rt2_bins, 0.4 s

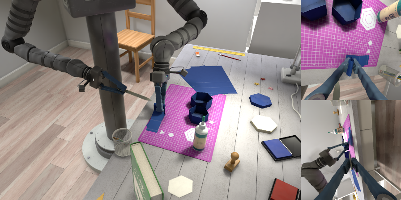R 354 -46 68, 74 62 -26, -20 -17 -96, 4. L 522 54 41, 33 -20 -92, 60 -71 37, 3. Camera 1169 -333 667, -70 37 -61, 47 88 -1

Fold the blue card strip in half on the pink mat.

0 128 128 128 128 128 128 255 128 129 123 147 145 129 243
